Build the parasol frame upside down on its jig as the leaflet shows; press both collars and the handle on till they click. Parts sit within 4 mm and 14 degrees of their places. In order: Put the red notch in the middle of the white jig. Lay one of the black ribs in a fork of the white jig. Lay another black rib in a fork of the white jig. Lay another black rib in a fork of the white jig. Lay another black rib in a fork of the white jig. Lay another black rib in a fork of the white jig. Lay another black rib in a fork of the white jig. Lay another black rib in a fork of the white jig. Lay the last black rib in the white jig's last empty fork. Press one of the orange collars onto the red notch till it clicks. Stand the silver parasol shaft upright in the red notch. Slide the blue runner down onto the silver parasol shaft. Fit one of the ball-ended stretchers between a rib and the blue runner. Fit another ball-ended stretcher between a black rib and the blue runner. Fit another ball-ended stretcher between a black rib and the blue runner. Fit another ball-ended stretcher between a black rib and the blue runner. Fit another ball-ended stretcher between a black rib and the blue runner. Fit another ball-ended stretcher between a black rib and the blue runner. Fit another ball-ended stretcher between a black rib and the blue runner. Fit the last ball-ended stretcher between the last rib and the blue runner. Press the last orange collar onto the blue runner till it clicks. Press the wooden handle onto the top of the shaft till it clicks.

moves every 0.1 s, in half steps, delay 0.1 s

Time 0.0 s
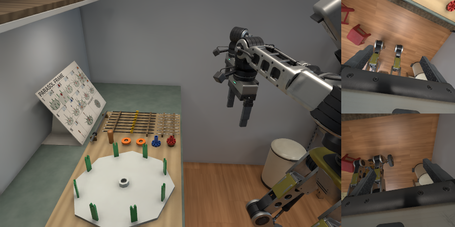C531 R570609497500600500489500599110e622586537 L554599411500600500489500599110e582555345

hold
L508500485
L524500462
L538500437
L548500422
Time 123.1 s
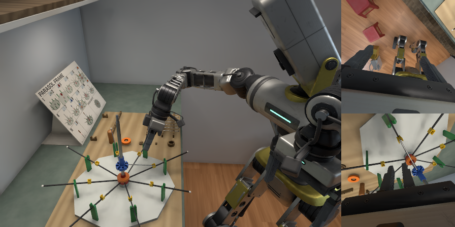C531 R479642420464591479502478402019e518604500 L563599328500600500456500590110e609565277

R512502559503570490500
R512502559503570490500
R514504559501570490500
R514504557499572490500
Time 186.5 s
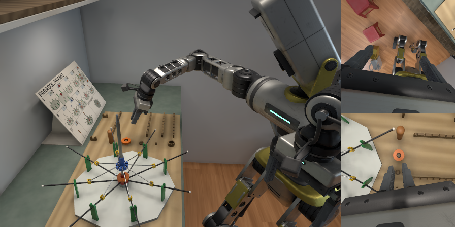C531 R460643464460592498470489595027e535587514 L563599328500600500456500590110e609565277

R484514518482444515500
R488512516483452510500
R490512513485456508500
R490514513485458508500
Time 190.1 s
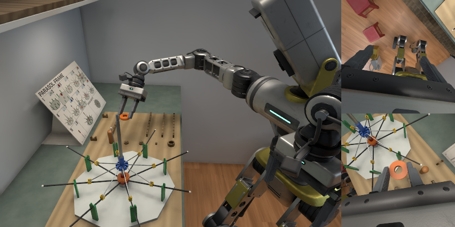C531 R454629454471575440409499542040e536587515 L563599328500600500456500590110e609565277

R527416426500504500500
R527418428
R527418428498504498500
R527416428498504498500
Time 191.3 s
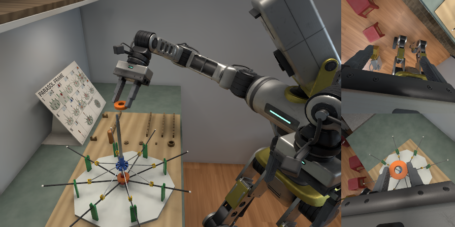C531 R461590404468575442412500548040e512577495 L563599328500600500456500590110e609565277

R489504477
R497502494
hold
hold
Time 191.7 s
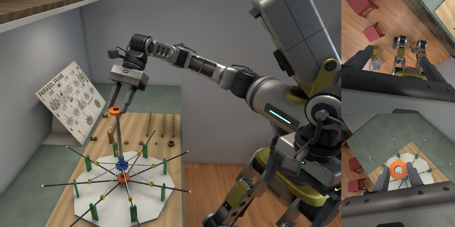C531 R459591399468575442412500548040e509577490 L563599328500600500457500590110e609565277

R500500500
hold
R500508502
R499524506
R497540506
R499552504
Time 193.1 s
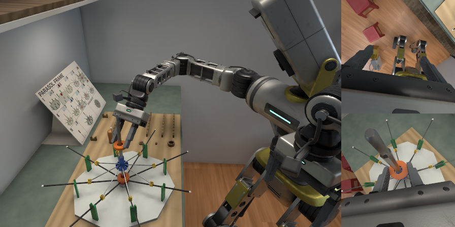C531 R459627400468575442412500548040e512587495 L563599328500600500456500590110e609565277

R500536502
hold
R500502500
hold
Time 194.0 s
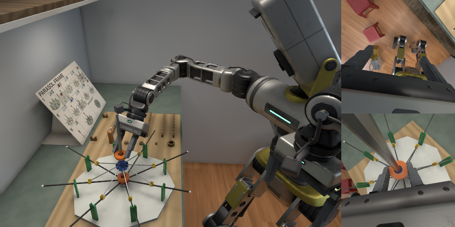C531 R459636400468575442412500548040e511589495 L563599328500600500456500590110e609565277

hold
hold
hold
R500514498
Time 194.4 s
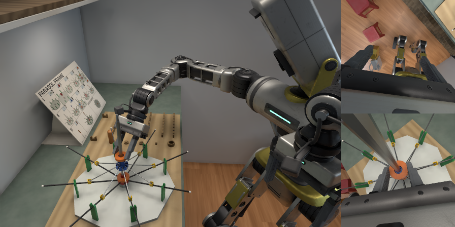C531 R459637400468575442412500548040e511590495 L563599328500600500456500590110e609565277

R500526498
R500532500
R500532502
R500528502
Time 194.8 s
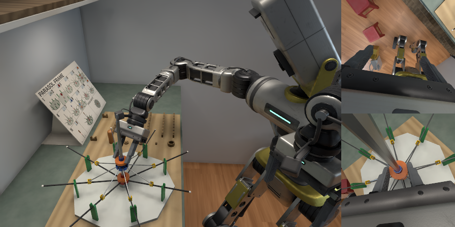C531 R459642400468575442412500548040e511591495 L563599328500600500456500590110e609565277

R500526500
R500526502
R501534504502502498500
R501536504
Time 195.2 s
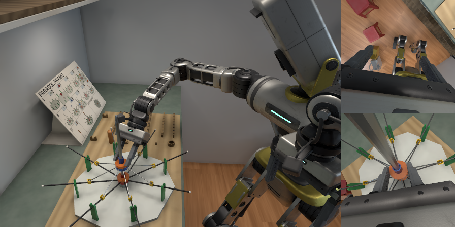C531 R459645400467573440412499548040e511592495 L563599328500600500457500590110e609565277

R501532504
R501522504
R501512504
R501502504
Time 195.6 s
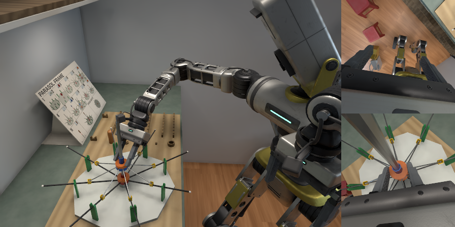C531 R459645400467573440413500548040e511592495 L563599328500600500456500590110e609565277

R500494502
R500492502
hold
hold
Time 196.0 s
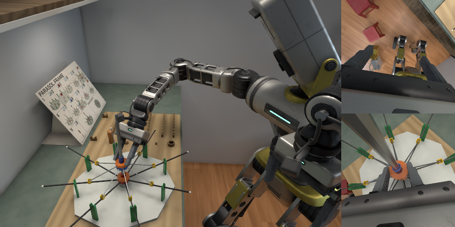C531 R459644400468574441413500549040e511592495 L562599328500600500456500590110e609565277

hold
R500502502
R500504502
R500506502
R500504502502500500518
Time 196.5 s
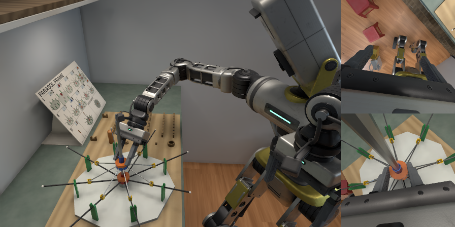C531 R459644400467574441413500549040e511592495 L563599328500600500456500590110e609565277

hold
hold
hold
R502496502
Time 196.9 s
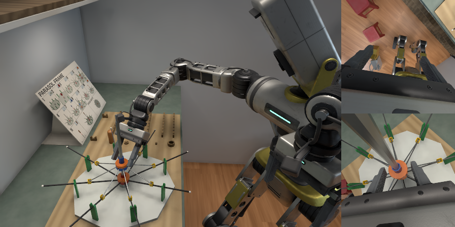C531 R459645400467574442413500549058e511592495 L563599328500600500457500590110e609565277

R508478513
R514458532500500500487
R512448561
R501448585502498500500
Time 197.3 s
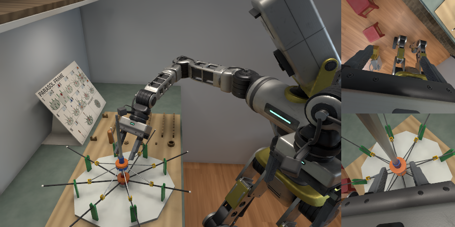C531 R461639405467574442413500549045e514591498 L563599328500600500456500590110e609565277

R483468601504496497500
R466488607506494497500
R456502611506494497500
R454504613506496497500
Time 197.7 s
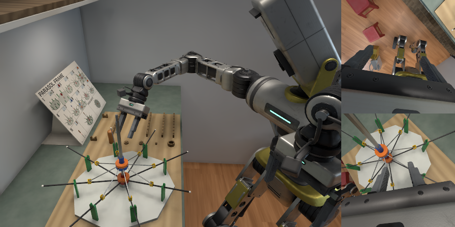C531 R457633427470577443411499546045e524588508 L563599328500600500456500590110e609565277

R454504613506496497500
R454506611506494497500
R454504611506496497500
R454508609506496497500
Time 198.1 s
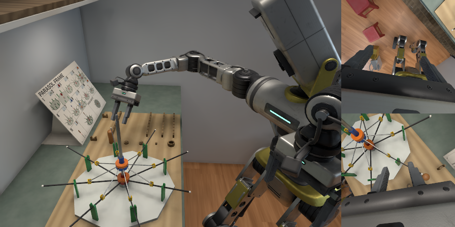C531 R447634451474579445410500543045e527588510 L563599328500600500456500590110e609565277

R455526599506496499500e476500483
R456546580506496499500e467504476
R467572543e464512474
R478586505
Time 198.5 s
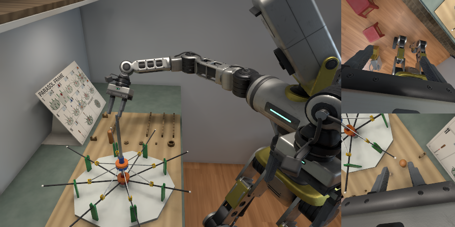C531 R438641471477582447408500540045e523588507 L563599328500600500456500590110e610564277

R488576487502500500500
R494554489
R497528494
hold
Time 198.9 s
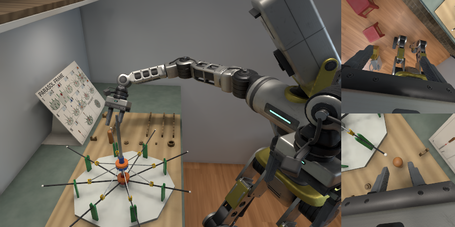C531 R435655469477582447408500540045e518593502 L563599328500600500456500590110e609565277

hold
hold
R494518487
R489534477
R488540473
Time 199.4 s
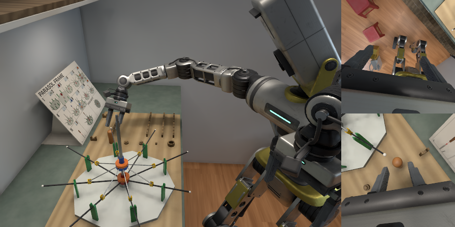C531 R435656469477582448408500540045e517593501 L563599328500600500456500590110e609565277

R489534477
R494520487
R497508496500500500470
R500500500
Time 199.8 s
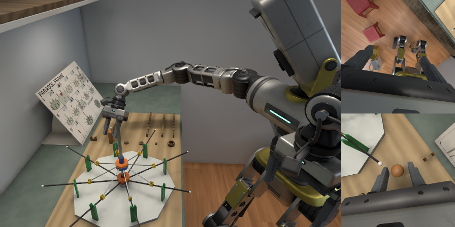C531 R433664463477582448408500540045e514597497 L563599328500600500456500590110e609565277

hold
hold
R500494500
R498472502
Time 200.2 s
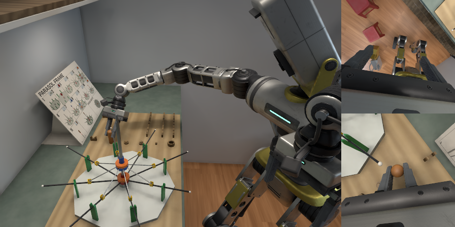C531 R433664463477582447408500540024e514597497 L563599328500600500456500590110e609565277

R497444508
R497420523
R496404533
R499392520
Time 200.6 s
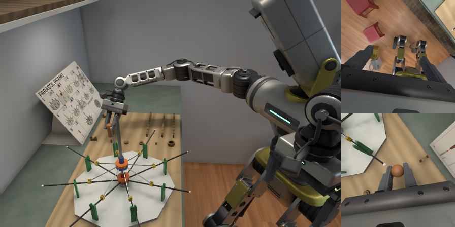C531 R432656464477582448408500540024e515593499 L563599328500600500456500590110e609565277

R506386497e510464515
R518390467
R531398447
R541412430500500500500
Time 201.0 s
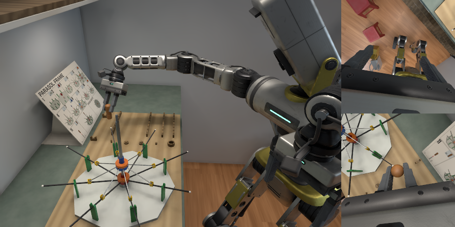C531 R434629465477582448408500540024e518586502 L563599328500600500457500590110e609565277

R548420421
R551424417
R550426417
R549428415
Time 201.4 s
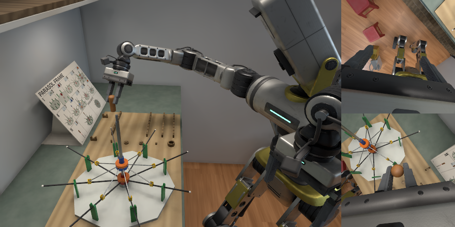C531 R442613451477582448409499540024e521584505 L563599328500600500456500590110e609565277

R551426415e488474485
R551426417e483470480
R550426417e476474473
R547430413e469468462
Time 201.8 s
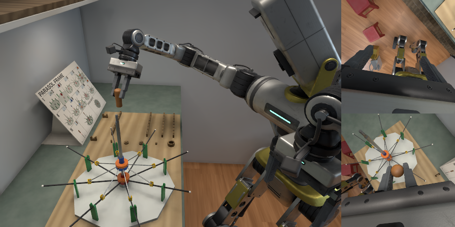C531 R454595431477582448409500540024e518579502 L563599328500600500456500590110e609565277

R538436408
R518458405
R498482407
R484500425
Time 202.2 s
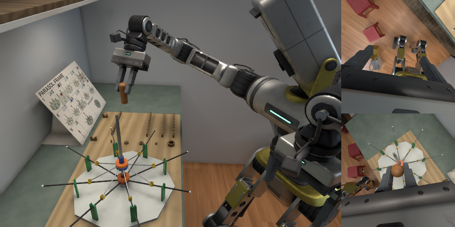C531 R462582412477582448408500540024e511572492 L563599328500600500456500590110e609565277

R481506448
R488506473
hold
hold
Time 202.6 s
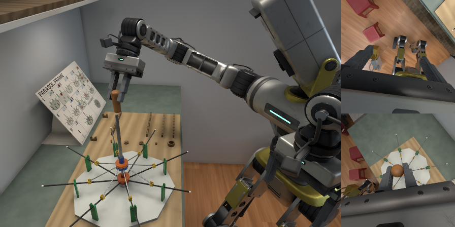C531 R459583400477582448408500540024e506570483 L563599328500600500456500590110e609565277

hold
hold
R498508500
R494516499
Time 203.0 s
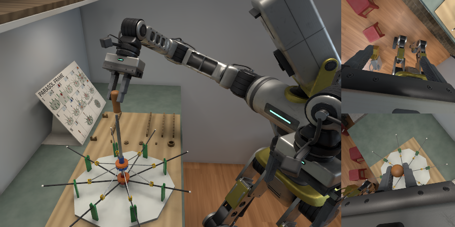C531 R459583400477582448408500540024e506570483 L563599328500600500456500590110e609565277

R494520499
R498516500
R502510500
hold
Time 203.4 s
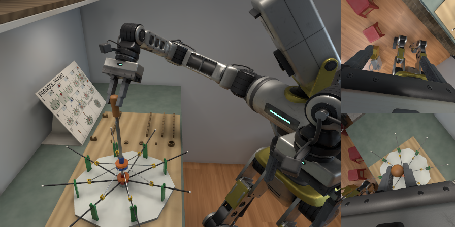C531 R458587399477582448408500540024e506571484 L563599328500600500456500590110e609565277

R500500500
hold
R500500500
R502512500
R502524498
R502526498
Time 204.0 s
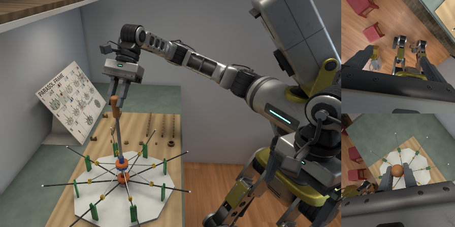C531 R459588399477582448408500540024e506572484 L563599328500600500456500590110e609565277

R502524500
R502522500
R500528502
R498530500
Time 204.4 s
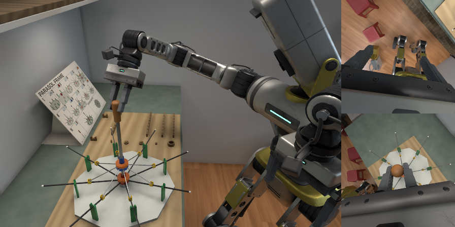C531 R459591399476581447408499540024e506574486 L563599328500600500456500590110e609565277

R498526500
R498518500
R498508500
R498500500
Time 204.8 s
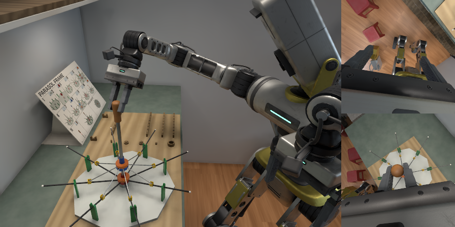C531 R459591399476581446408499540024e506574486 L563599328500600500456500590110e609565277

R500492500e499486494
R500492500
hold
R500498500
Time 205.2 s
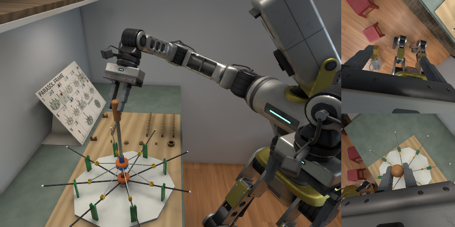C531 R459590399477582448408500540024e506572485 L563599328500600500456500590110e609565277

hold
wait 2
R500502500
R500506500
R500506500
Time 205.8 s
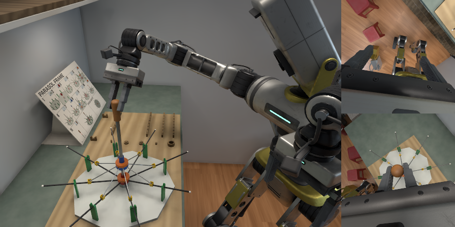C531 R459590399477582448408500540024e506572485 L563599328500600500456500590110e609565277

R500502500500500500526
hold
hold
hold
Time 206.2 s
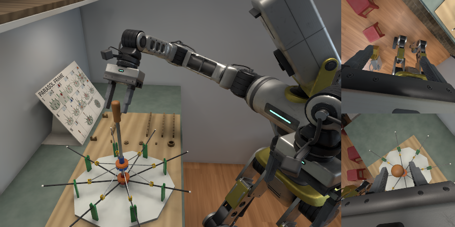C531 R459591399477582448408500540050e506573485 L563599328500600500456500590110e609565277

R500498502
R506480513
R514462530
R523462555
R532472574
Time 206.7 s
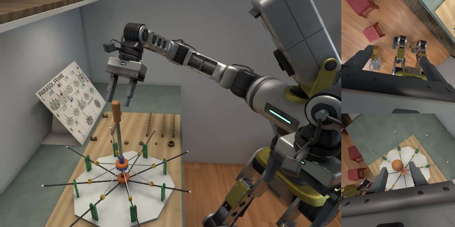C531 R461586404477582448408500540050e507572487 L563599328500600500456500590110e609565277

R535484582
R537494580
R529500565
R520502546
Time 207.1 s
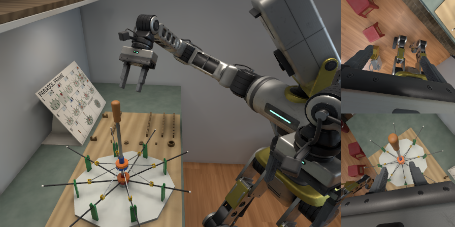C531 R468583421477582448408500540050e515575498 L563599328500600500456500590110e609565277

R511502523
hold
hold
hold
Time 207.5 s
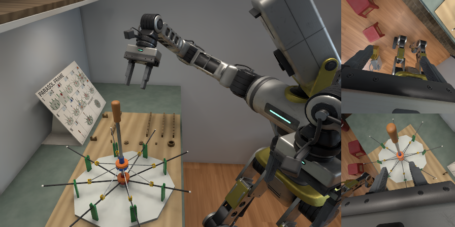C531 R470583425477582448408500540050e519577503 L563599328500600500456500590110e609565277

R500500500
hold
hold
hold
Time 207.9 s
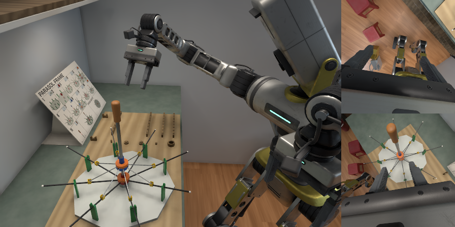C531 R470583425477582448408500540050e519577502 L563599328500600500456500590110e609565277

hold
hold
hold
hold
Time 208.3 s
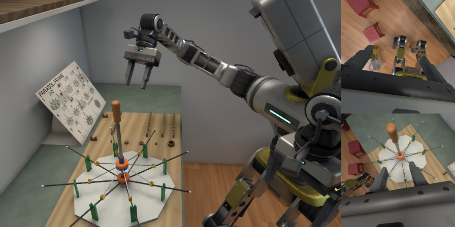C531 R470583425477582448408500540050e519577502 L563599328500600500456500590110e609565277

done
